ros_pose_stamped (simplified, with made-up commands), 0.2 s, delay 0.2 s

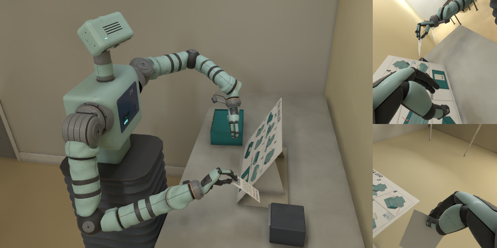R 486 -154 196, 84 39 -37, 37 10 93, 0, tips 13 36 103, 17 42 105, 7 43 105. L 447 194 162, 2 -5 -100, -29 96 -5, 36, tips 13 -15 104, 18 -63 105, 4 -64 105. Base. Camera 578 -1044 922, -23 84 -49, 97 22 -7
right_pose: {position: {x: 0.4861, y: -0.1539, z: 0.1957}, orientation: {x: 0.467, y: 0.684, z: 0.482, w: 0.284}}
right_gripper: {position: 0.0000}
right_thumb: {thumb_x: 0.0132, thumb_y: 0.0357, thumb_z: 0.1030}
right_index: {index_x: 0.0173, index_y: 0.0423, index_z: 0.1047}
right_middle: {middle_x: 0.0072, middle_y: 0.0431, middle_z: 0.1049}
left_pose: {position: {x: 0.4467, y: 0.1937, z: 0.1624}, orientation: {x: -0.147, y: 0.989, z: -0.024, w: 0.005}}
left_gripper: {position: 0.0357}
left_thumb: {thumb_x: 0.0129, thumb_y: -0.0153, thumb_z: 0.1045}
left_index: {index_x: 0.0178, index_y: -0.0631, index_z: 0.1054}
left_middle: {middle_x: 0.0037, middle_y: -0.0640, middle_z: 0.1051}
base: {forward: 0.0000, left: 0.0000, turn_left: 0.000}

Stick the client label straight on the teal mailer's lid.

right_pose: {position: {x: 0.3955, y: -0.0992, z: 0.1990}, orientation: {x: 0.520, y: 0.636, z: 0.518, w: 0.237}}
right_thumb: {thumb_x: 0.0170, thumb_y: 0.0578, thumb_z: 0.0910}
right_index: {index_x: 0.0161, index_y: 0.0253, index_z: 0.0953}
right_middle: {middle_x: 0.0047, middle_y: 0.0332, middle_z: 0.0990}
left_pose: {position: {x: 0.4467, y: 0.1946, z: 0.1623}, orientation: {x: -0.147, y: 0.989, z: -0.025, w: 0.005}}
left_gripper: {position: 0.0351}
left_thumb: {thumb_x: 0.0126, thumb_y: -0.0152, thumb_z: 0.1045}
left_middle: {middle_x: 0.0037, middle_y: -0.0635, middle_z: 0.1051}
base: {forward: 0.0001, left: -0.0003, turn_left: 0.000}
